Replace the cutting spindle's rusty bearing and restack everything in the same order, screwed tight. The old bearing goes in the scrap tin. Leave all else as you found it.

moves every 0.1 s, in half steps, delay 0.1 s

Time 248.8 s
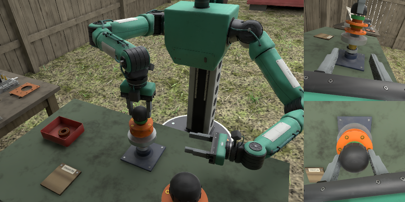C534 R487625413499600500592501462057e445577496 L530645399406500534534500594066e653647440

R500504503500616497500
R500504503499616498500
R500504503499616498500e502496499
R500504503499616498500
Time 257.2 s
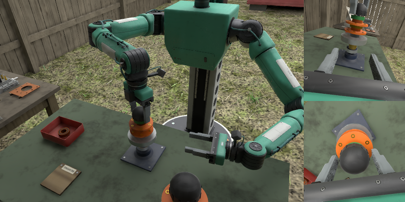C534 R487626413500600500570500428071e445577496 L530645399406500534534500594066e653647440

R498498504500384500500
R500498503500384500500e503508497
R498498501500386500500
R500496503500386500500
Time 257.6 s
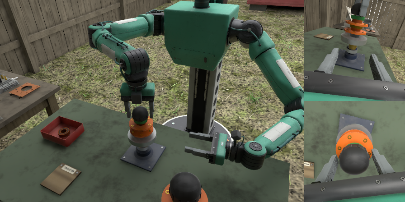C534 R487626413500600500600500503071e445578496 L530645399406500534534500594066e653647440

R500498503499386498500e502506499
R500498503499386498500
R500498503498386501500
R500500503498386501500e503506497
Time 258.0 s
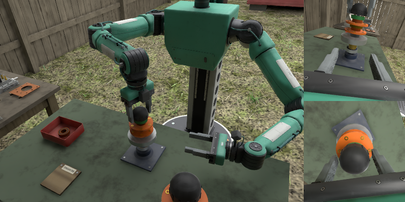C534 R487626413500600500566500575071e445579496 L530645399406500534534500594066e653647440

R500498503500386500500
R498498504500384500500
R500498503499386498500e502508499
R500498503499386498500
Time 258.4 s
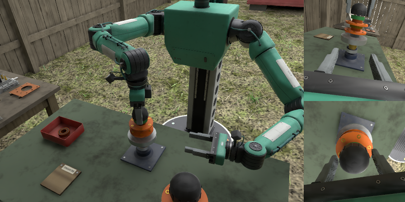C534 R487626413500600500490500600071e445580495 L530645399406500534534500594066e653647440

R500498503498386501500e505500496
R500498503498384501500
R500496503499386498500
R498498504499386498500e503506495
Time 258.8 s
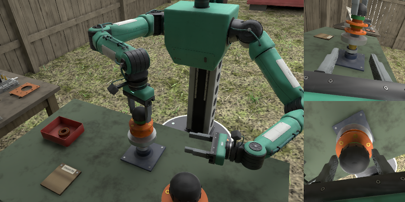C534 R487626413500600500420500561071e445581495 L530645399406500534534500594066e653647440

R497500503500388500500
R500498503500408500500
R500498503499434498500
R500498503499464498500
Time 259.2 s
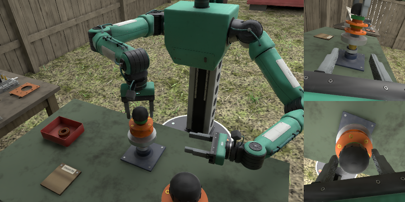C534 R487626413500600500401500489071e445582495 L530645399406500534534500594066e653647440

R498498504500486500500
hold
R500498503
R500498503500504500460
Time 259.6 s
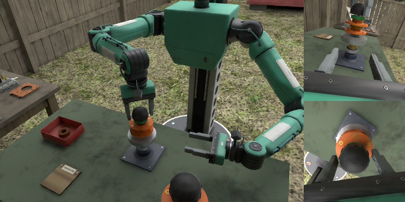C534 R487626413500600500404500473071e445582495 L530645399406500534534500594066e653647440

R500498503500524500460e501494502
R500498503500548500460
R500498503498578501500
R500498503500600500500
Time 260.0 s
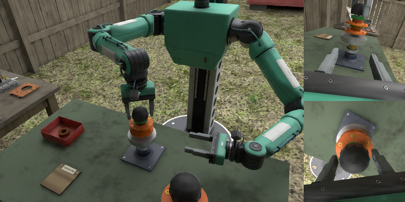C534 R487626413500600500401500489071e445581495 L530645399406500534534500594066e653647440

R500498503500612500460e505496496
R500498503500616500490
R500498503500614500490
R500498503500614500490e505496496
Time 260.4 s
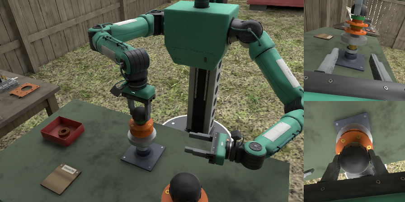C534 R487626413500600500421500561057e445581495 L530645399406500534534500594066e653647440

R500498503500614500500
R500498503500614500500
R500498503500614500500e505496496
R498498504502616499500
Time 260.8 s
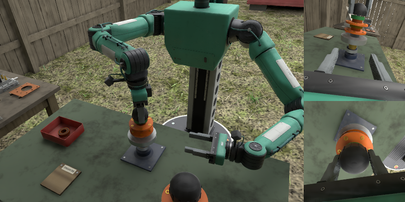C534 R487626413500600499490501600057e445580495 L530645399406500534534500594066e653647440

R498498504502616499500
R498498504502614499500e505498496
R500498503502614499500
R500498503502614499500
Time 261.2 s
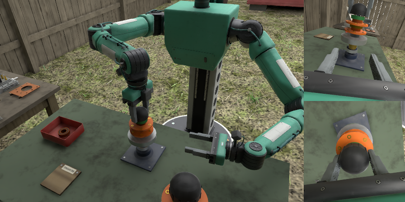C534 R487626413500600499559501581057e445579496 L530645399406500534534500594066e653647440

R500498503502616499500e506498495
R500498503502616499500
R498498504502616499500e503494500
R498498504502614499500
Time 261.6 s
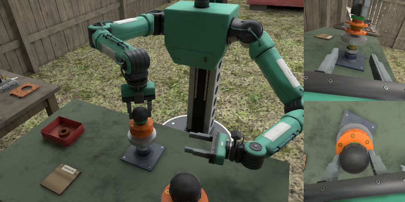C534 R487626413499600499600501502057e445578495 L530645399406500534534500594066e653646440

R500498503502614499500
R501498504500614497500e503496497
R501498504500614497500
R500498503500614497500
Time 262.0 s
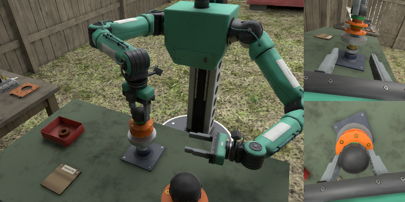C534 R487626413499600500569500428057e445577496 L530645399406500534534500594066e653647440

R500498503500614497500e505496496
R500498503499614498500
R500498503499616498500
R500498503499612498500e502498499
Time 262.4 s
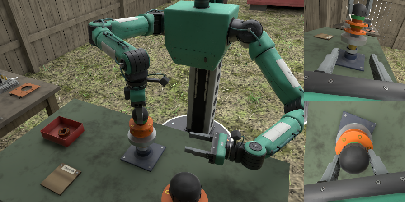C534 R487627413499600500495500400057e445575496 L530645399406500534534500594066e653647440

R500498503499592498500
R500498503499562498515
R500498503499514498500
R500498503500466500500e505502496
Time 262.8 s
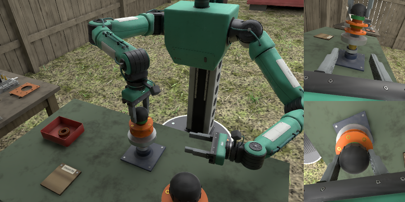C534 R487627413500600500435500424067e445575496 L530645399406500534534500594066e653647440

R500498503500424500500
R500498503499400498500
R498498504499388498500e502508496
R498498504500386500500
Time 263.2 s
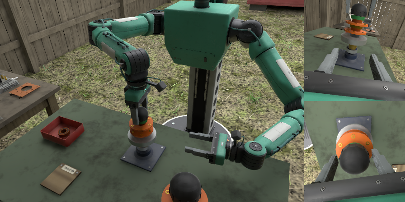C534 R487627413500600500465500406072e445576496 L530645399406500534534500594066e653647440

R500498503498384501500
R500500503499384498500e503510495
R500498503499386498500
R500498503500386500500
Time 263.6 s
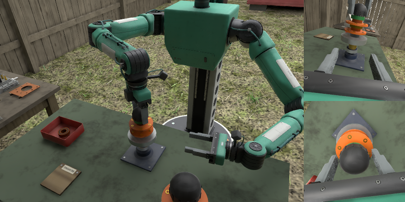C534 R487627413500600500554500416072e445577496 L530645399406500534534500594066e653647440

R500498503498386501500e503508497
R500498503500386500500
R500498503500386500500
R500498503500386500500e505506496
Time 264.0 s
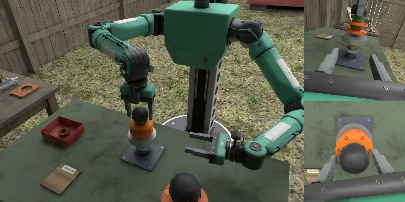C534 R487627413500600500598500482072e445578496 L530645399406500534534500594066e653647440

R500498503499384498500
R498498504499384498500e502500499
R498500504498386501500
R498498501498386501500
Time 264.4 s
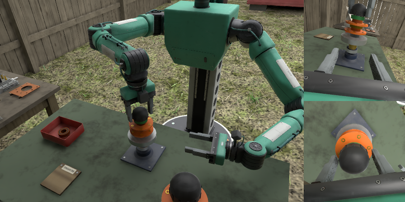C534 R487627413501600500580499560072e445579495 L530645399406500534534500594066e653647440

R500498503500386500500
R500498503500386500500e505504496
R500498503499386498500
R500496503499384498500
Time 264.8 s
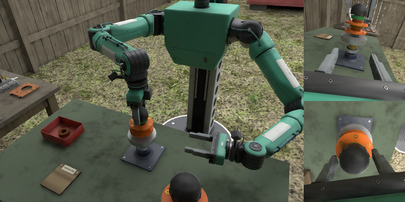C534 R487627413500600500511500599072e445580495 L530645399406500534534500594066e653647440

R498498504500384500500e505504496
R500498503498386501500
R500498503497386500500
R500498503499386498500e502504499
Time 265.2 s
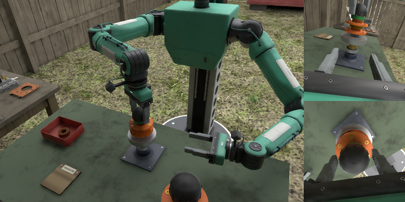C534 R487627413500600500435500576072e445581495 L530645399406500534534500594066e653647440

R497498503500386500500
R500498503500388500500
R500500503499408498500
R500498503499434498500e502502499
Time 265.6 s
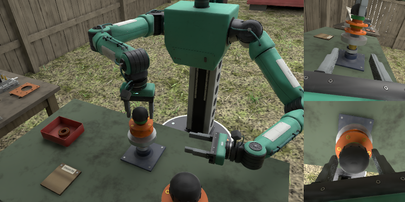C534 R487627413500600500400500504072e445582495 L530645399406500534534500594066e653647440

R498498504500464500500
hold
hold
hold
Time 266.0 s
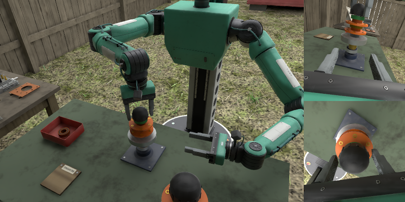C534 R487627413500600500404500473072e445582495 L530645399406500534534500594066e653646440

R500498503499522498460
R500498503500550500460
R500498503500580500460e505498496
R500498503500602500490
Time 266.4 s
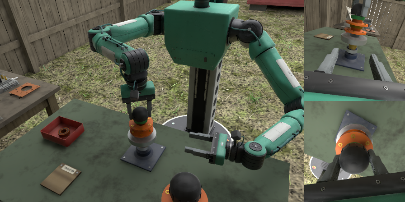C534 R487627413500600500401500489056e445582495 L530645399406500534534500594066e653646440

R500498503500612500490
R500498503501614502490e504494499
R500498503501614502500
R500498503501614502500
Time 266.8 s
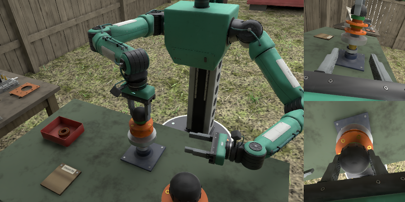C534 R487627413500600499421501561056e445581495 L530645399406500534534500594066e653647440

R500498503501616502500
R498498504503616500500e506498495
R498498504503614500500
R498498504503614500500e504494499
